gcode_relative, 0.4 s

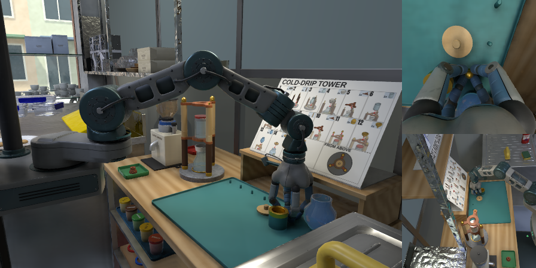R 616 -357 783, 0 0 -100, 81 -58 0, 16, tips 0 -17 158, 18 0 159, 0 18 158, -18 0 159. Base. Camera 19 -871 1192, 49 84 -23, 86 -50 0

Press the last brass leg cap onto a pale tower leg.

G91 G1 X0.0 Y0.0 Z0.0 A0.0 B0.0 C0.0 S0.5
M100 (thumb) 0.0 5.0 -2.7
M100 (index) -7.6 0.0 -3.9
M100 (middle) 0.0 -8.5 -3.9
M100 (ring) 8.4 0.0 -4.0
